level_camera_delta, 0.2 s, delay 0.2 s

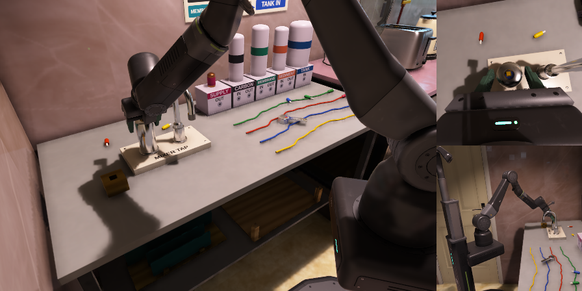R -233 370 704, -29 83 48, 86 0 52, 67. Camera 485, -2 54 84, 100 3 0

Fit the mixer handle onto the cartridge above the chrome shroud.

R521442468500499500500
